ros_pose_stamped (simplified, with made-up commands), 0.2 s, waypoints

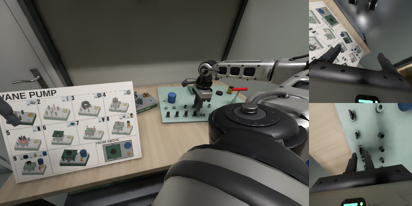R 199 -569 74, 0 0 -100, 66 -75 0, 22. L 402 39 288, 0 0 -100, 0 100 0, 110. Base. Head -52 36. Camera 94 -69 437, 50 -64 -59, -79 -62 0
right_pose: {position: {x: 0.1988, y: -0.5691, z: 0.0744}, orientation: {x: 0.937, y: 0.351, z: 0.002, w: 0.000}}
right_gripper: {position: 0.0217}
left_pose: {position: {x: 0.4018, y: 0.0392, z: 0.2883}, orientation: {x: 0.000, y: 1.000, z: 0.000, w: 0.000}}
left_gripper: {position: 0.1100}
base: {forward: 0.0000, left: 0.0000, turn_left: 0.000}
head: {pan: -0.908, tilt: 0.629}

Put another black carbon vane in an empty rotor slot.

right_pose: {position: {x: 0.1993, y: -0.5688, z: 0.0567}, orientation: {x: 0.936, y: 0.351, z: 0.002, w: 0.000}}
left_pose: {position: {x: 0.4017, y: 0.0385, z: 0.2879}, orientation: {x: 0.000, y: 1.000, z: 0.000, w: 0.000}}
base: {forward: 0.0000, left: 0.0001, turn_left: 0.000}
head: {pan: -0.907, tilt: 0.629}
